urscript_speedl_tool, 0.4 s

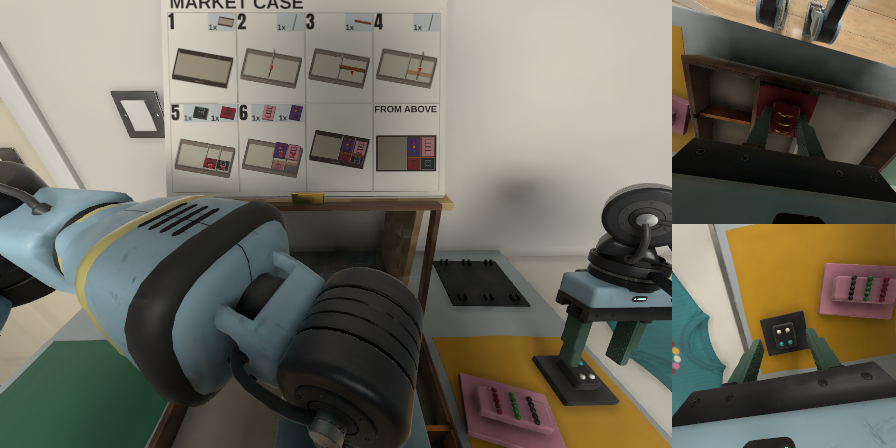R 371 347 201, 0 96 -27, -100 0 -3, 60. L 11 345 84, 0 100 0, -100 0 -1, 33. Base. Head 0 32. Camera 420, 0 53 85, 100 0 0

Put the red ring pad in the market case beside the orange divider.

speedl(in_tool([0.000, 0.000, 0.000, 0.00, 0.00, 0.00]), a=5) # right
rq_move(116) # right
speedl(in_tool([0.000, 0.000, 0.026, 0.00, 0.00, 0.00]), a=5) # left
rq_move(209) # left
set_base([0.000, 0.000, 0.000])
set_head([0.00, 0.00])
